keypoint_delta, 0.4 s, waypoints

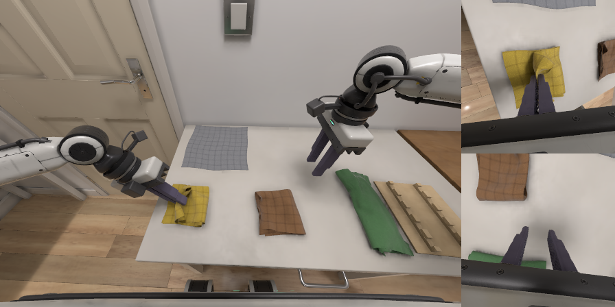R 246 357 275, 0 100 0, 3 0 100, 40. L -147 431 200, 47 88 -2, 88 -48 -3, 3. Base. Head 0 48. Camera 1259, 0 74 67, 100 0 0

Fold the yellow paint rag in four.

R500500500 L500500500519490499481510501
